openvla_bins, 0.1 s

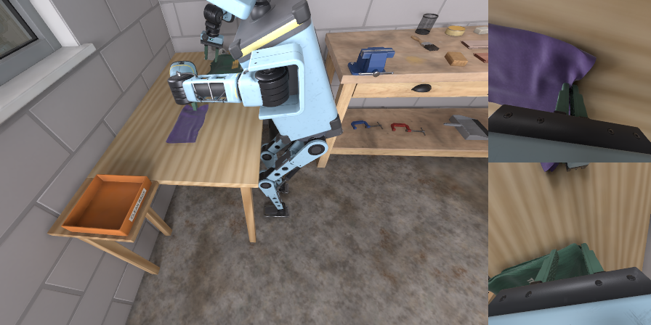R -182 -578 1127, -18 60 78, -98 -20 -7, 44. L -275 -310 1146, 2 68 74, 13 -73 67, 5. Base. Camera 1481, -8 -63 -77

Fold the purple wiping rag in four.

128 128 128 128 128 128 102 127 125 123 130 127 128 0 128 128 128
